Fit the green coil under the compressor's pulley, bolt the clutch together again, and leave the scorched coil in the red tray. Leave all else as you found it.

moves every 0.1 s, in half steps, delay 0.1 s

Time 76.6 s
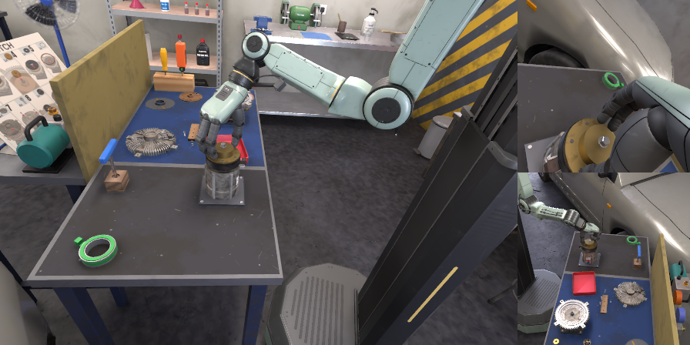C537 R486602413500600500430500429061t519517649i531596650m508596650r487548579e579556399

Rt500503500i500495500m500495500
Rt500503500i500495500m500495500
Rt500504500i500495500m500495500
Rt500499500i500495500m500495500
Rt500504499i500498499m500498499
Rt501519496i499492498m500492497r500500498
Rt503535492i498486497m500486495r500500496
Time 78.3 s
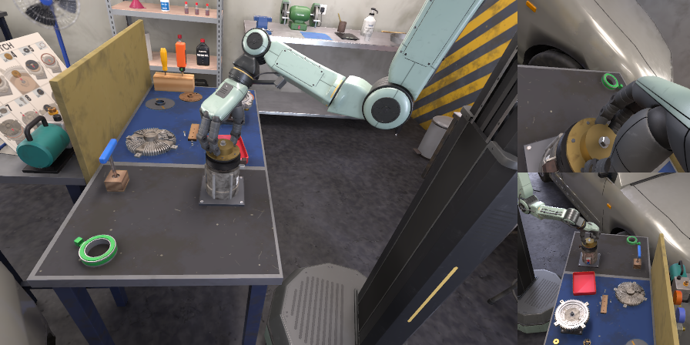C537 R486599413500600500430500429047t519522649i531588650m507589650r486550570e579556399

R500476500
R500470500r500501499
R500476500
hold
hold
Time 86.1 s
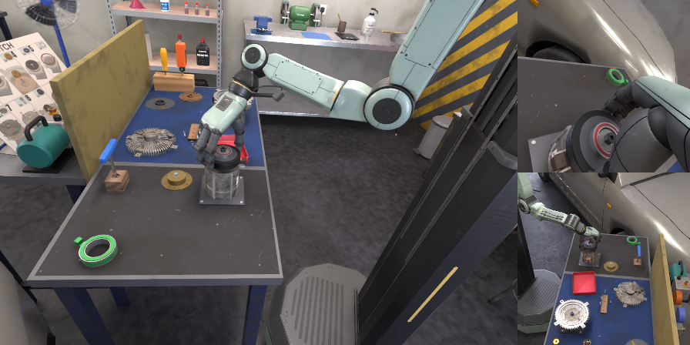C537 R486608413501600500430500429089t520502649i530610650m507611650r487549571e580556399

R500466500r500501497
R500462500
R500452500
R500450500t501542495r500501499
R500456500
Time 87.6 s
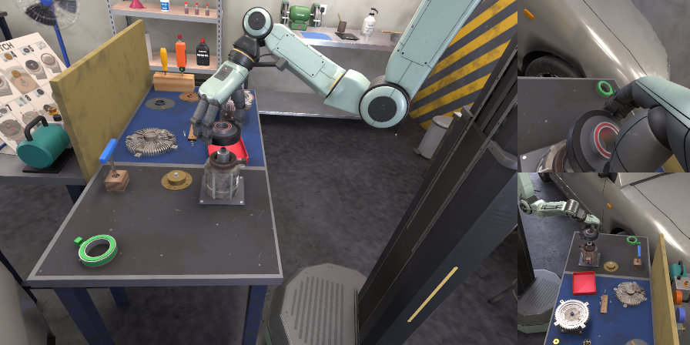C537 R485587410500600500429500429089t520502649i530610650m508611650r486551568e577555400

R483488407500506500500
R482498401501508502500
R483504403499510503500t500542496m501479497
R485522413499510503500
R486542430499510503500
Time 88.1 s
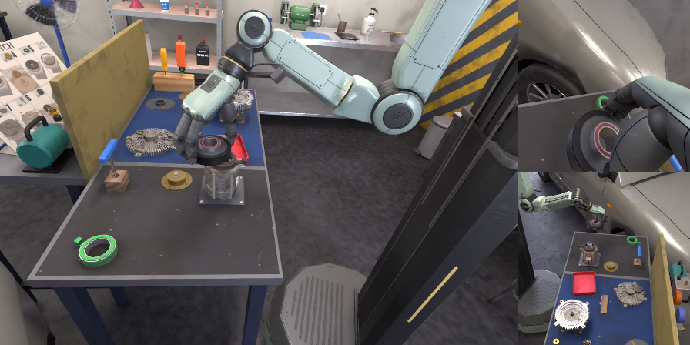C537 R480587385500600501424501435089t519502649i531610650m508611650r486551567e580556395

R492562456499510503500
R497574477499510503500
R499580492498508501500
R500580500499508503500
R502580504499508503500
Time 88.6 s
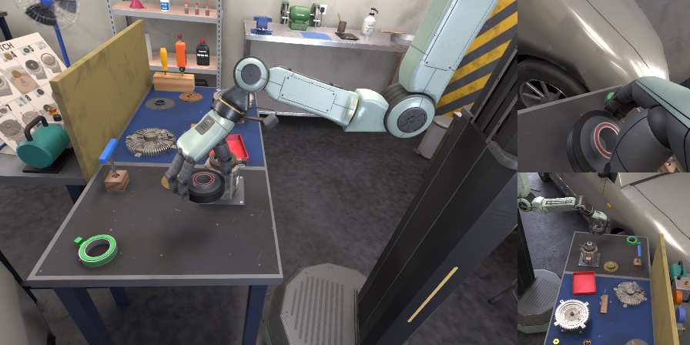C537 R478606376500600501419501442089t518502649i531610650m509611650r486551568e585556393

R503580503499508503500t503542496
R501578502501508502500
R503572501501508502500
R501556502501506502500
R501540502501504502500
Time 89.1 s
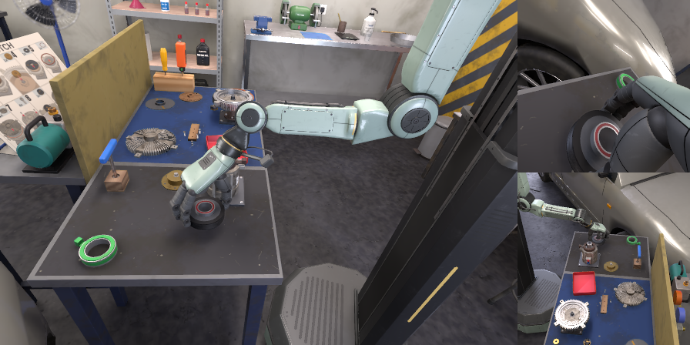C537 R479628376500600500415500448089t518502649i531610650m509611650r486551568e587556393

R500526500
R503520501
R501518502
R501516502
R500508500t504542496
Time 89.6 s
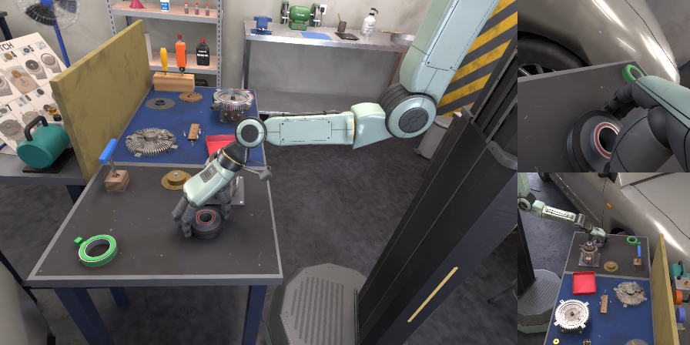C537 R478637376499600501414499449089t519502649i531610650m509611650r486551568e586556393

hold
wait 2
R503500501t501522500i499490500m500489499
Rt499500500i500499500m500499500
R503498501t500499500i500501500m500501500
hold
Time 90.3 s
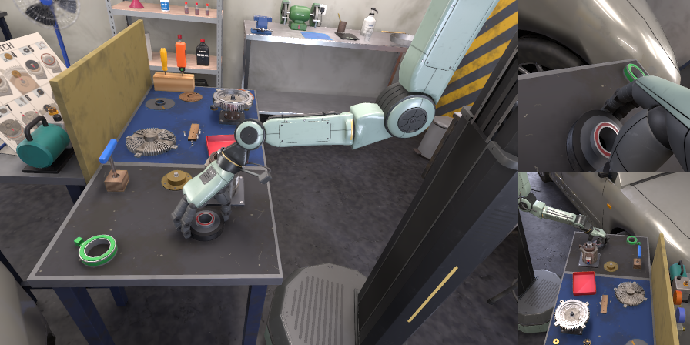C537 R478637376499600501414499449090t519502649i531611650m509612650r486551567e585556393

Rt500501500i500501500m500501500
Rt500500501i500501500m500501500
Rt500496500i500505500m500505500r500500501
Rt500491500i500508500m500509500r500498506
Ri500507500m500507500r500499506
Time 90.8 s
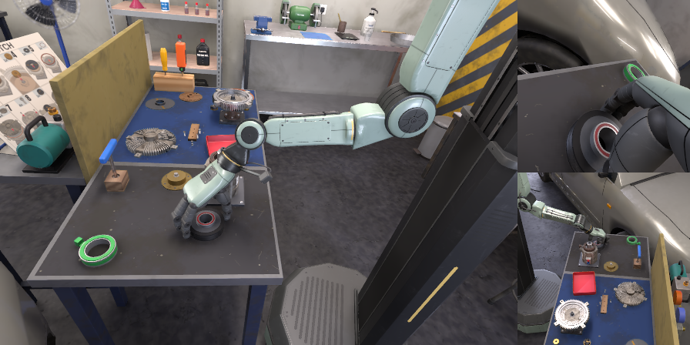C537 R479637376499600501414499449103t519495649i531617650m509618650r487551569e586556393

Rt500496500m500503500r500499506
R500498500r500499506
R500482500500498500500r500499505
R500462500500496500500r500499504
R500438500500494500500
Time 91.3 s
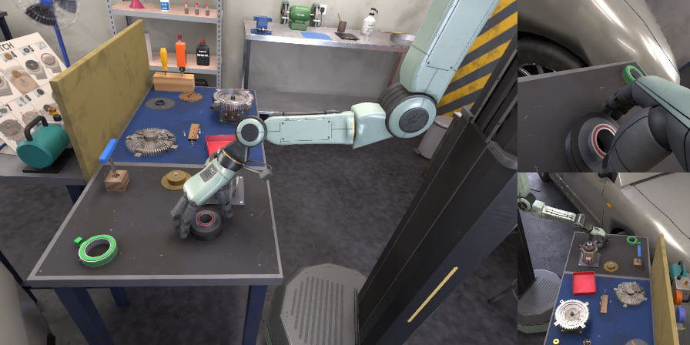C537 R478634376499600501415499448110t519492649i531621650m509621650r487549578e586556393

R500420500500492500500
R499412498499490498500
R500412500499490498500
R499412503499492498500
R500414511499490498500t500501500i499499500m499499500
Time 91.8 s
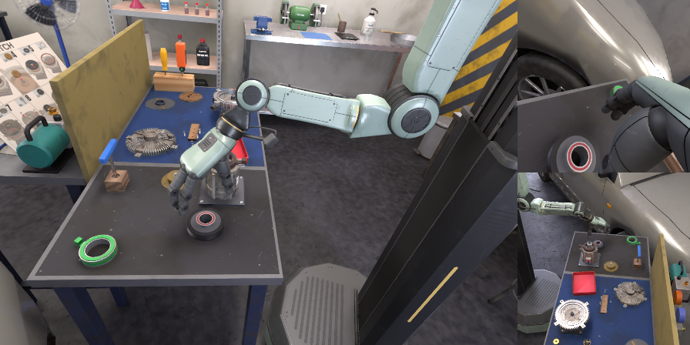C537 R479612376499600501419499441110t519492649i531621650m509621650r487548579e587556393

R504422531499488498500t500504500i499495500m499496500
R508434555499488498500t500504500m500496500
R514458579499490498500t500504500i500496500m500496500
R519480596501490497500t500503500i500496500m500496500
R520494604501490497500t500503500i500496500m500496500
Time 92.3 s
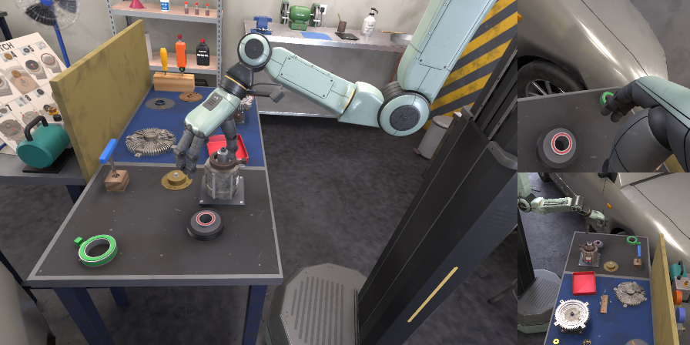C537 R482595393499600500426499433099t519497649i530615650m508616650r487548579e583556395

R518500601499492498500t500503500m500496500
R516508584499494498500t500508501i500497501m500496500r500500499
R511516563501494497500t500499500i501500500m500499500r500500501
R507530536t500501500i500499500m500499500
R502540514t500513500i500493500m500493499r500500498
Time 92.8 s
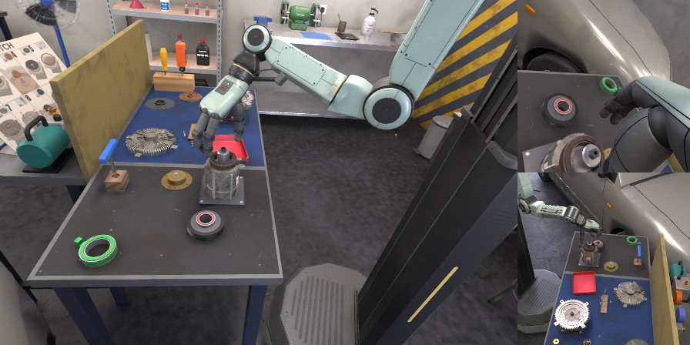C537 R486598412500600499430499429091t519501650i531611651m508611650r487548579e579556399

R501544502t500498500i500501500m500500499r500499500
R500544500t500498499i500501499m501500500r500500501
R500540500t500497499i500499499m500499500r500500501
R500532500t500500499i500497499m500495500
R500518500t500504500i500494500
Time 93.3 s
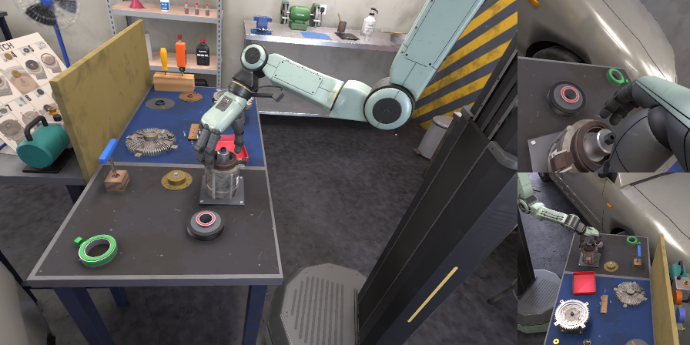C537 R486609413500600500430500429085t519504649i530608650m508608650r487548580e579556399

Rt500504500i500494500m500495500
Rt500505500i500494500m500495500
Rt500504500i500494500m500495500
Rt500504500i500494500m500495500
Rt500504500i500499500m500500501
Rt500503500i500498500m500499500
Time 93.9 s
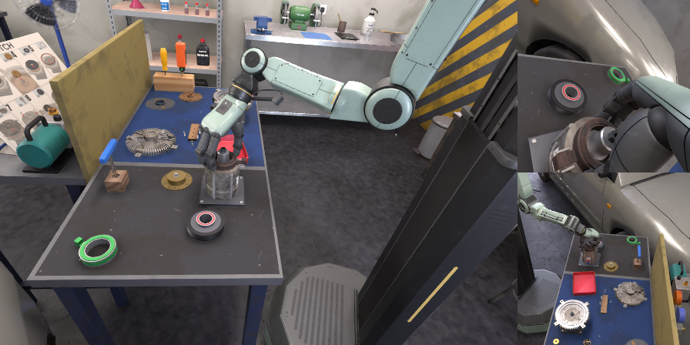C537 R486610413500600500430500429071t520509649i531599650m508600650r487548579e580556399

Rt501518499i499491500m500492499r500500498
Rt502533496i499483499m500484497r500500496
R500494500t503540493i499479498m499480496
R500488500r500500496
R500482500t503540492i498477497m500479495r500500497
R500476500r500500497
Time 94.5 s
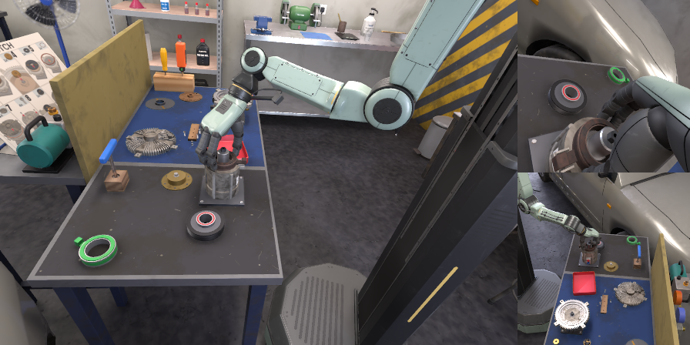C537 R486610413500600500430500429067t520512649i531598650m507598650r487548575e580556399

R500472500t502541491r500501497
R501466502
R500468500r500501497
R500466500
R500464500r500501497
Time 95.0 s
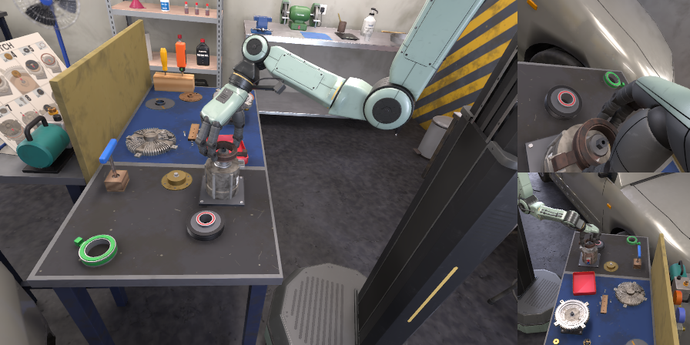C537 R486602413500600500430500429067t520512649i531598650m508598650r487550570e579556399

R500466500
R500470500
R500474500r500502499
R500482500
hold
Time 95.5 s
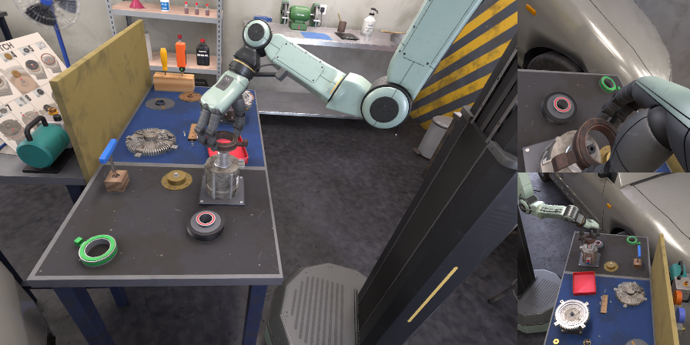C537 R486594413500600500430500429067t520512649i531598650m508598650r487551567e578555400

hold
R500480500
R500462504
R500456520500510500500
R501464539500520500500
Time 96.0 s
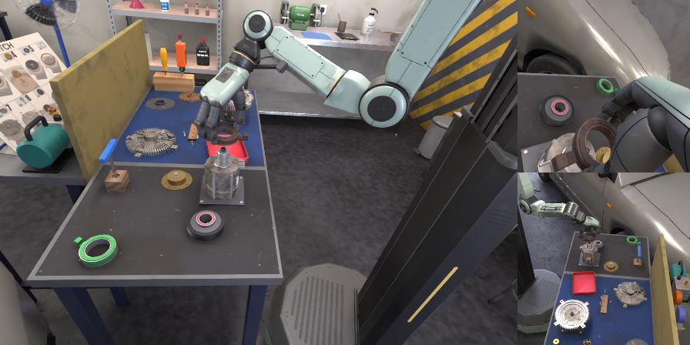C537 R486589414500600500429500429067t520512649i531598650m508598650r487552567e577555400

R501478558500528500500
R502490571500534500500
R501498575500536500500
R500498574502536499500
R500498574502536499500
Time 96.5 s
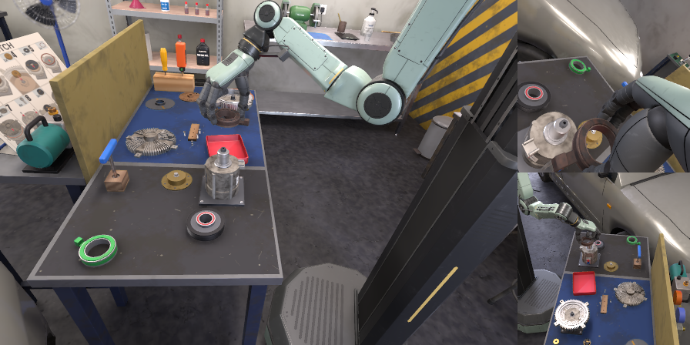C537 R486585431500600499412500453067t520512649i531598650m508598650r487552567e577555403

R500498574502536499500
R500498574502536499500
R500498574503534501500
R501502569503534501500
R500506563500536500500
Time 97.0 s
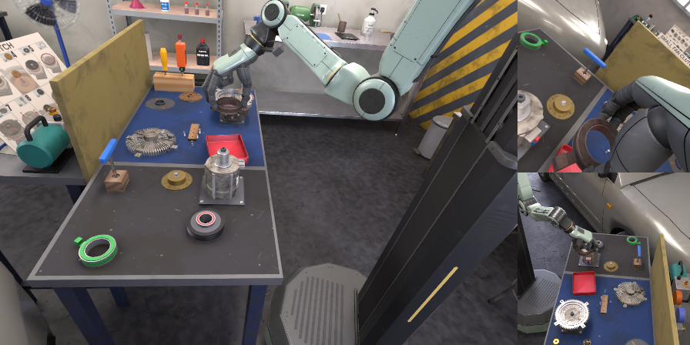C537 R486585452500600500401500485067t520512649i531598650m508598650r487552567e576555406

R500514552500536500500
R501524543502536499500
R502534530503536501500
R500540520503536501500
R499550509502536499500
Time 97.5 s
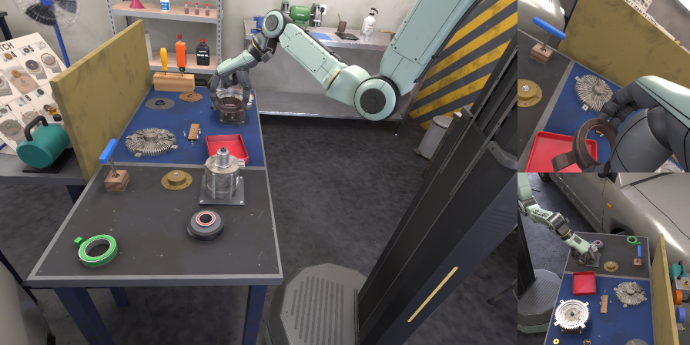C537 R486592464500600499402500520067t520512649i531598650m508598650r487552567e577555406

R501556502502536499500
R499558498503536501500
R500560496503534501500
R501560497500530500500
R501560497500526500500
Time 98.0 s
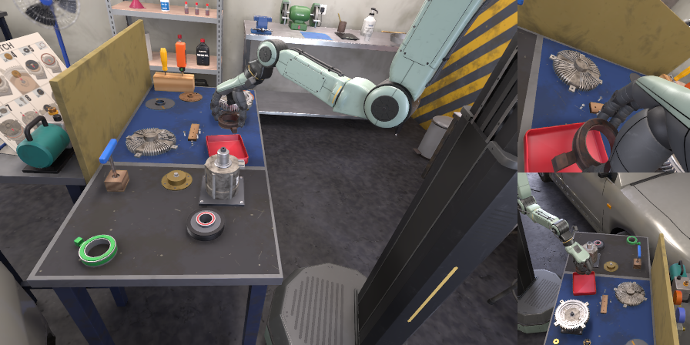C537 R486608465500600500414500551067t520512649i531598650m508598650r487552567e581556401

R499552498502516499500
R501540497
R501520497
R501504497
hold
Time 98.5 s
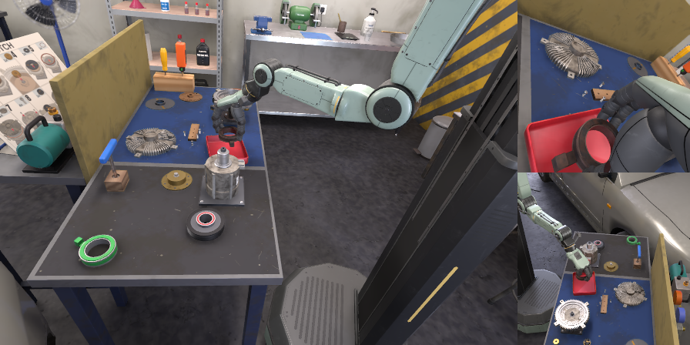C537 R486619465500600500420500560067t520512649i531598650m508598650r487552567e582556400

hold
R499478498
R500464500
R497476503498500501500
R497504508
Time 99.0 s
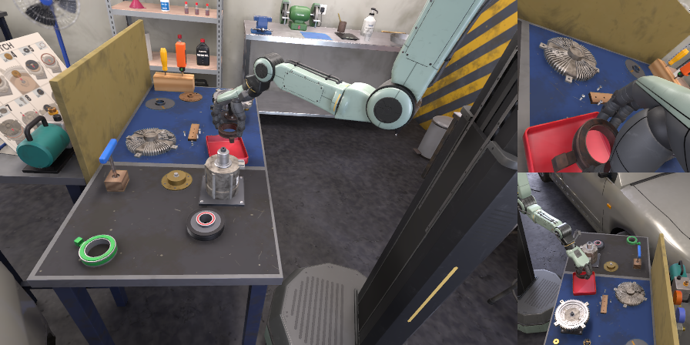C537 R486615465500600500420500559067t520512649i531598650m508598650r487552567e582556400

R496542506496502502500
R499570503496502502500
R502570499496502502500
R502552499
R502536499
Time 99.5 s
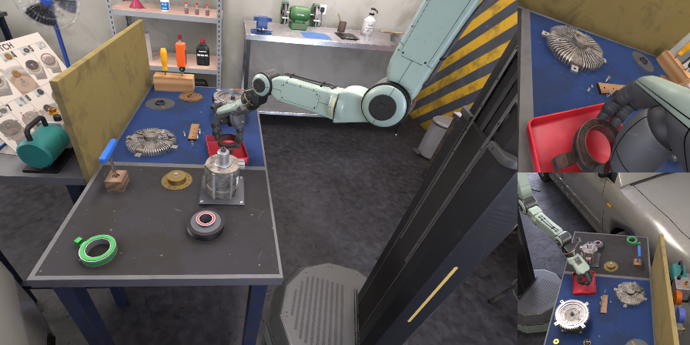C537 R485628466499600497420501560067t520512649i531598650m508598650r487552567e580556402

R502528499
R500524500
R500522500
hold
hold
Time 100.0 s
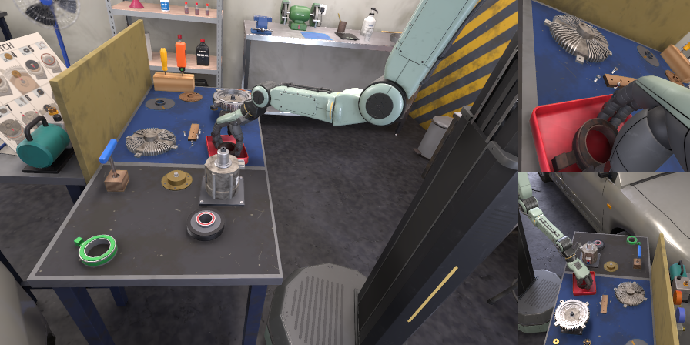C537 R485636466499600497420501560067t520512649i531598650m508598650r487552567e579555403

R502498499
hold
R500500500t503532495i497483497m500485497
Rt501511500i499494500m500495500
R500496500t500499500i500501500m500501500
hold
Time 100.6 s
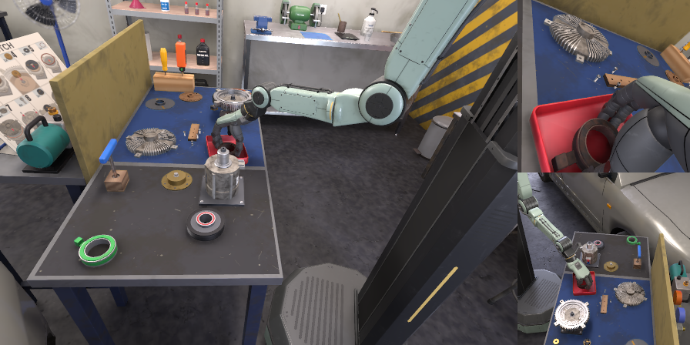C537 R485636466499600497420501560068t520511649i531598650m508598650r487552567e579555403

Ri500501500m500501500
Rt500501500i500501500m500501500
Rt500498500i500503500m500503500
Rt500494500i500507500m500507500r500498503
Rt500492500i500509500m500509500r500497507
Ri499508500m500508500r500497508
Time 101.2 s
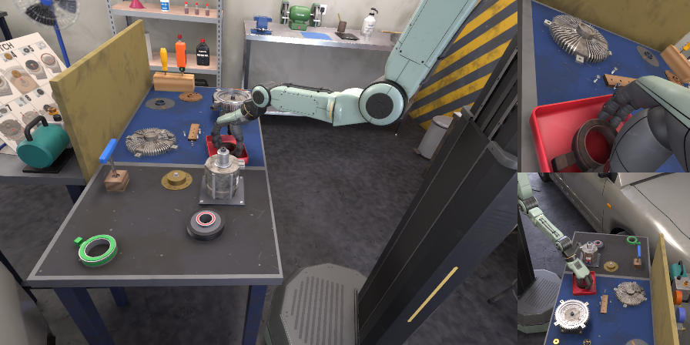C537 R485636466499600497420501560077t520507649i531603650m508603650r487552568e579555403

Rt500498500i499504500m500504500r500498508
R500498500m500501500r500499506
R500482500499494498500
R500464500500488500500
R500442500500480500500
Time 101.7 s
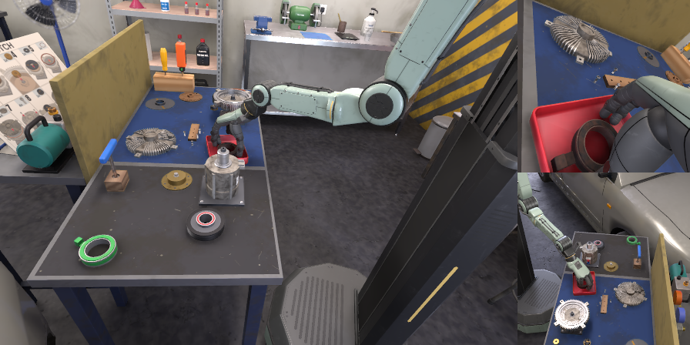C537 R485634466500600497419502559089t520502649i530610650m508610650r487548579e579555403

R502424499500474500500
R500414500500470500500
R500414500500470500500
R499414503500470500500
R499414503498470501500
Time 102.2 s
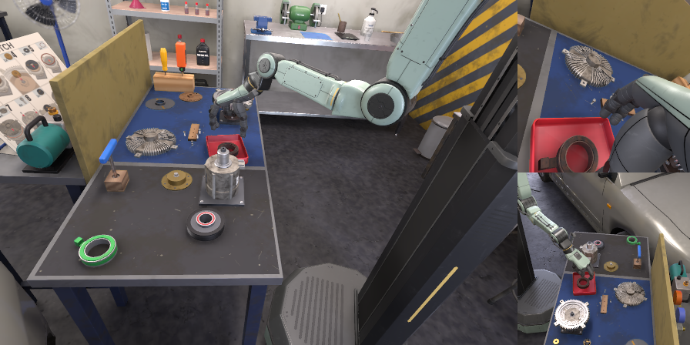C537 R485614466500600498408500538089t520502649i530610650m508610650r487548579e580555403

R497414499497470499500
R496416495499470498500t500499500i500502500m500501500
R489420483500466500500
R480430467500466500500
R469448446499466498500m500501500
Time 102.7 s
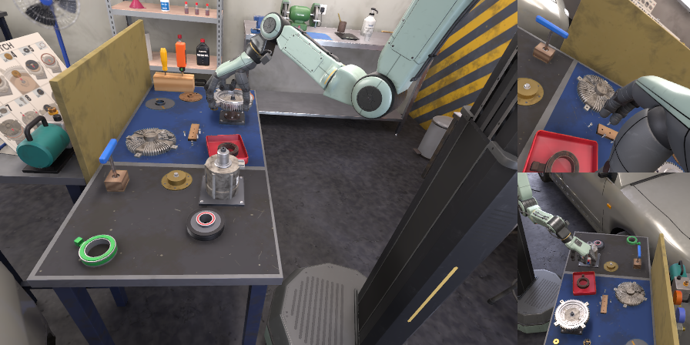C537 R484591464500600498400500510091t520501649i531611650m508611650r487548579e575554409

R457466429498466501500
R450482417498466501500
R448490411500468500500
R449494409500470500500
R449498409498472501500
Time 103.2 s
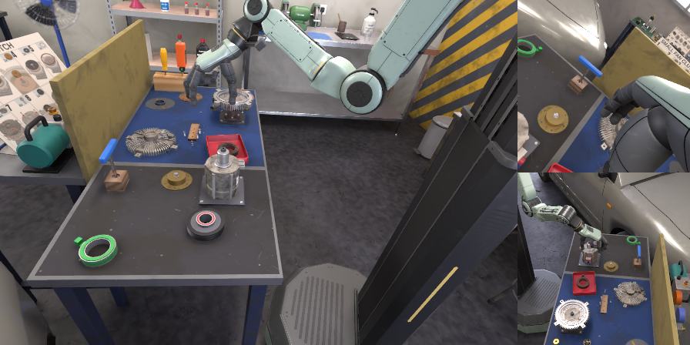C537 R472582442501600499403500475092t520501649i531612650m508612650r487548579e566552409

R448496411498470501500
R448496411498470501500
R450496411498472501500
R450496411499470503500
R448494411499470503500
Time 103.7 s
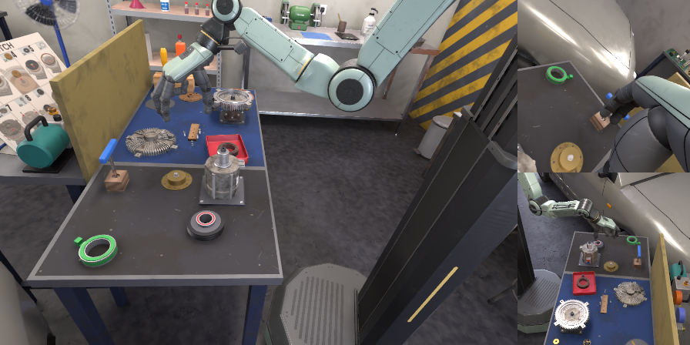C537 R459582420501600499412501452092t520501649i531612650m508612650r487548579e558550407

R448496411501472502500
R448496411500472500500
R450496411498470501500
R450494411499470503500
R450494411499470503500
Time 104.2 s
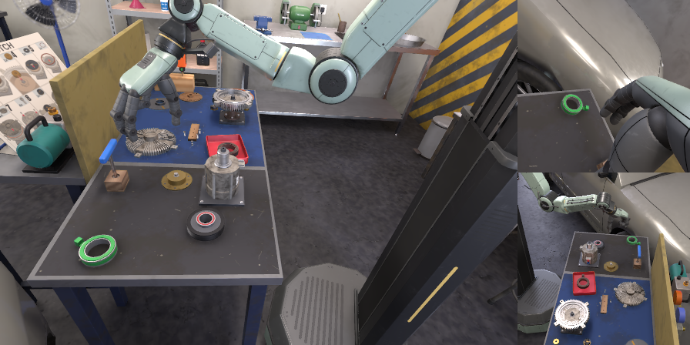C537 R445581395501600500430501429092t520501649i531612650m508612650r487548579e544544403

R448494411499470503500
R448496411499472503500
R448496411500472500500
R448496413500472500500
R452494421499474503500
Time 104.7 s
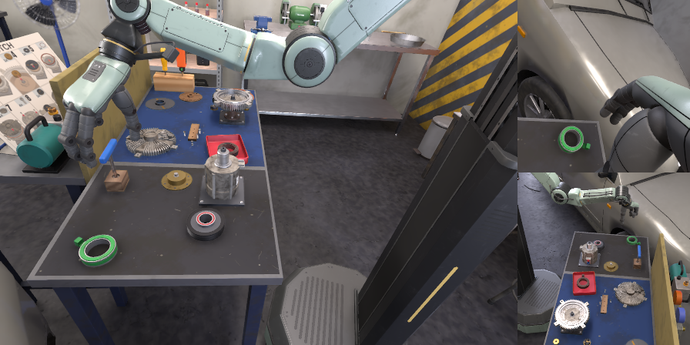C537 R431580370501600500453501412092t520501649i531612650m508612650r487548579e526533396

R459496428499476503500
R468496444499482503500
R477496460499486503500
R487498479
R495498493
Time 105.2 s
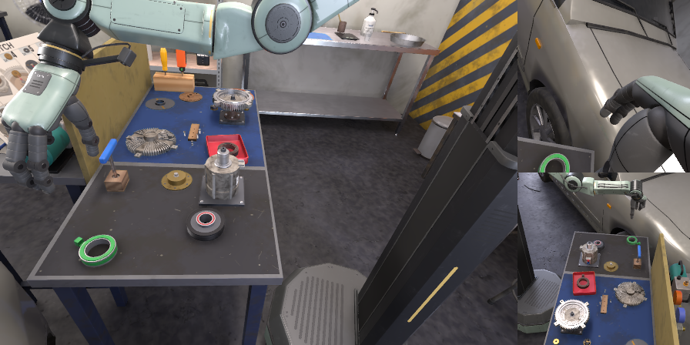C537 R421579352500600500472500404092t520501649i531612650m508612650r487548579e510516388

hold
hold
R501500502500500500500
hold
R498502501
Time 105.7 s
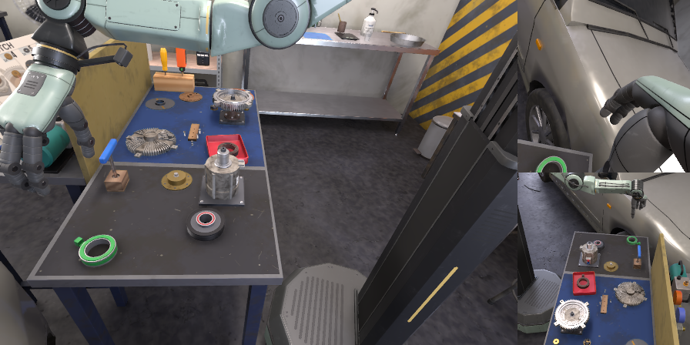C537 R420578352500600500472500404092t520501649i531612650m508612650r487548579e510516388

R500508500e498506501
R500520500e500520500
R500532500e500534500
R500540500e500540500
R500550500e500540500
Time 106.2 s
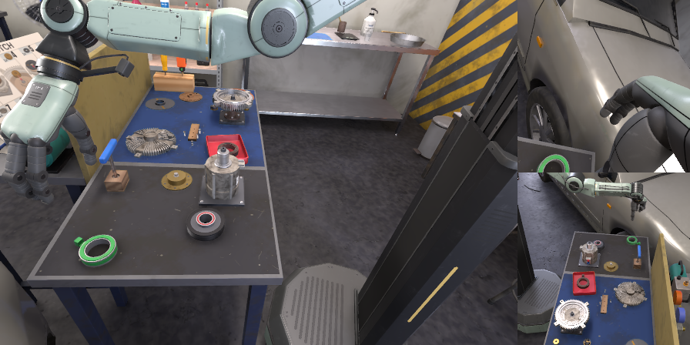C537 R420584352500600500472500404092t520501649i531612650m508612650r487548579e509519388

R500550500e498538501
R500542500e500540500
R500538500e500540500
R501536502e500540500
R500538500e500540500
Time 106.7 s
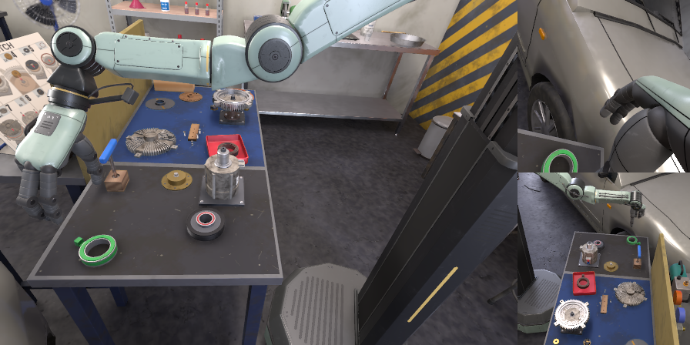C537 R420597352500600500472500404092t520501649i531612650m508612650r487548579e509532388

R500540500e500540500
R500538500e500540500
R500538500e500540500
R500540500e500540500
R500540500e500540500
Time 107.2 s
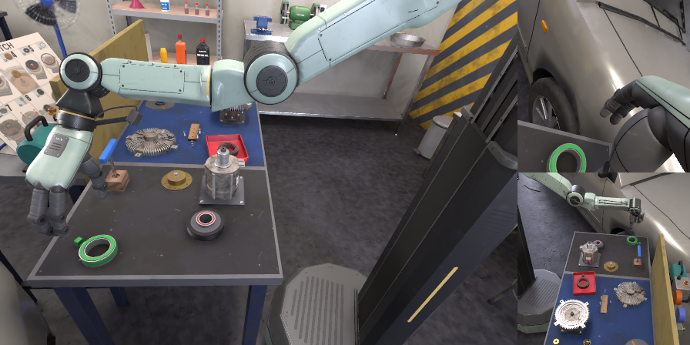C537 R420607352500600500472500404092t520501649i531612650m508612650r487548579e509541388

R500540500e500540500
R500538500e500540500
R500538500e500540500
R500538500e500540500
R500536500e500542500
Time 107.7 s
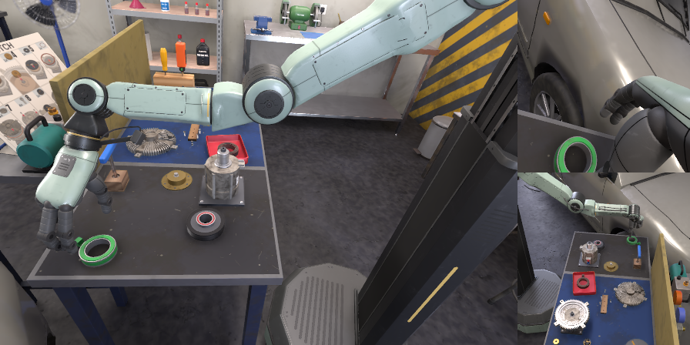C537 R420618352500600500472500404092t520501649i531612650m508612650r487548579e509552388

R500528500e502544499
R501516502e502528499
Re500508500
R500500500
hold
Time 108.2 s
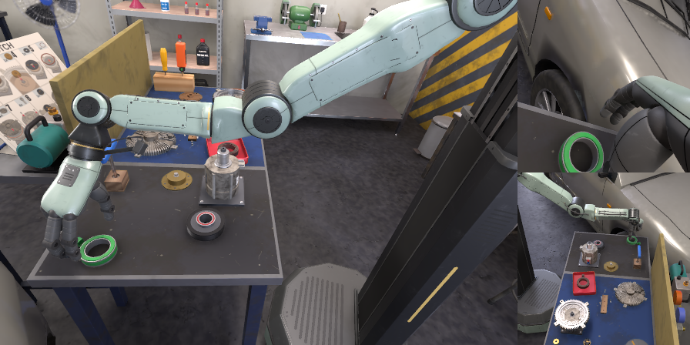C537 R420623352500600500472500404092t520501649i531612650m508612650r487548579e510560388

hold
hold
R500514500
R501526502
R499536503
R499540503
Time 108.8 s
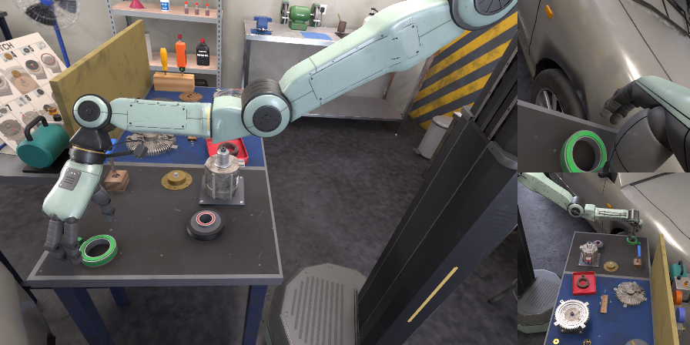C537 R420626352500600500472500404092t520501649i531612650m508612650r487548579e509560388

R501538502
R500532500t500501500m500498500
R500526500500500500500t500504500i500497500m500495500
R500522500
R500514500t500504500m500495500
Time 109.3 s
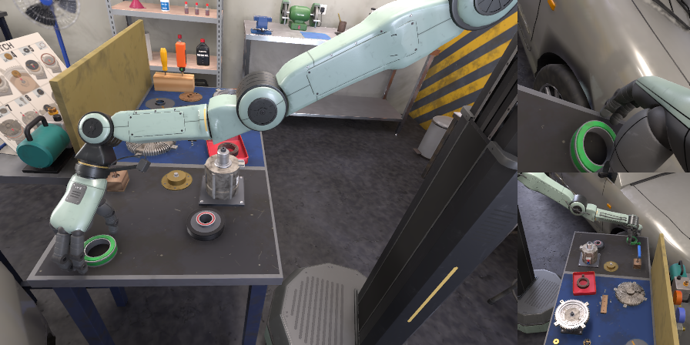C537 R420636352500600500472500404089t520502649i530611650m508610650r487548579e506555388

Rt500504500i500497500m500495500
Rt500504500m500495500
Rt500504500i500497500m500495500
Rt500504500i500497500m500495500
Rt500504500i500497500m500495500
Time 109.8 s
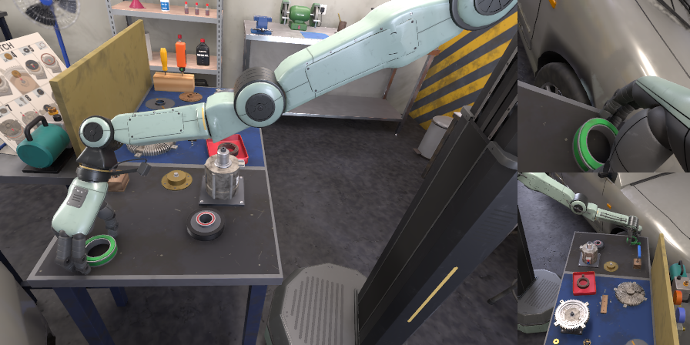C537 R420637352500600500472500404077t520508649i530607650m508602650r487548579e505554388

Rt500499500i500497500m500499500
R500500500i500497500
Ri500497500
Ri500497500
Ri500496500
Ri500496500
Ri500496500
Rt500501500i500501500
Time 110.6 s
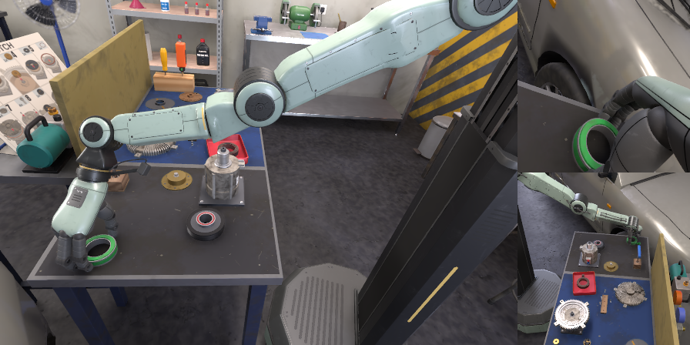C537 R420637352500600500472500404073t520508649i530599650m508600650r487548579e505554388

Rt500516499i500494499m500493498r500500499
Rt501531497i499487499m500485497r500500497
R500498500t503541493i499480497m499480495r500500496
R500492500e502498499
R500482500t503541492i498478497m500478495r500500497e500486500
R500468500m500479495r500500497e500470500
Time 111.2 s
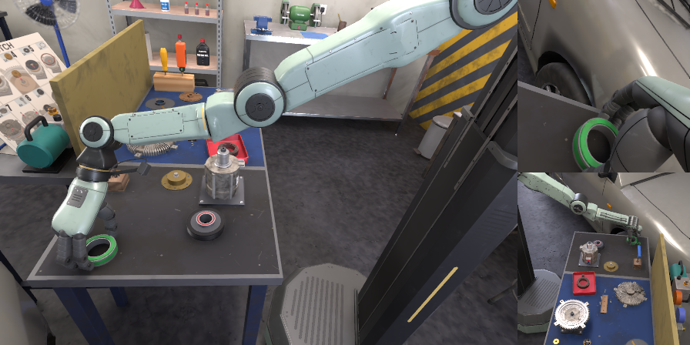C537 R420637352500600500472500404067t520511649i531597650m507598649r487548575e505554388

R500456500r500500497e500462500
R500446500r500501497e504466500
R500444500r500501497e507470501
R500452500e504466500
R500458500r500501497e500462500
